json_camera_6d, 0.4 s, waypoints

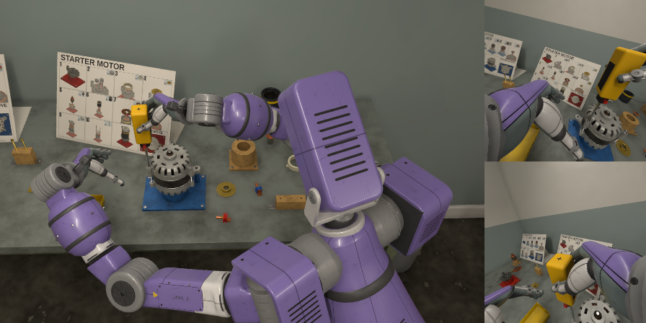R -261 -99 1198, -72 55 41, -29 -79 55, 34, tips 24 27 127, 21 79 127, 3 75 127, -12 72 123. L -346 17 1222, 60 24 76, 49 64 -59, 96, tips 15 12 123, 21 -106 124, 4 -106 125, -13 -107 122. Base. Camera 1151, 2 -68 -73
{"right": {"position": [-0.261, -0.099, 1.198], "rotation": [-0.627, -0.277, -0.728, -0.289, -0.786, 0.547], "gripper": 0.034, "thumb": [0.024, 0.027, 0.127], "index": [0.021, 0.079, 0.127], "middle": [0.003, 0.075, 0.127], "ring": [-0.012, 0.072, 0.123]}, "left": {"position": [-0.346, 0.017, 1.222], "rotation": [0.631, -0.726, -0.272, 0.486, 0.643, -0.592], "gripper": 0.096, "thumb": [0.015, 0.012, 0.123], "index": [0.021, -0.106, 0.124], "middle": [0.004, -0.106, 0.125], "ring": [-0.013, -0.107, 0.122]}, "base": [0.000, 0.000, 0.000]}

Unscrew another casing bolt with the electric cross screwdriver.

{"right": {"position": [-0.263, -0.093, 1.204], "rotation": [-0.639, -0.279, -0.717, -0.292, -0.774, 0.561], "gripper": 0.020, "thumb": [0.019, 0.067, 0.111], "index": [0.021, 0.062, 0.124], "middle": [0.004, 0.062, 0.124], "ring": [-0.012, 0.061, 0.121]}, "left": {"position": [-0.347, 0.016, 1.223], "rotation": [0.631, -0.727, -0.272, 0.486, 0.643, -0.592], "gripper": 0.095, "thumb": [0.015, 0.011, 0.124], "index": [0.021, -0.106, 0.124], "middle": [0.004, -0.106, 0.125], "ring": [-0.013, -0.107, 0.122]}, "base": [0.000, 0.000, 0.000]}
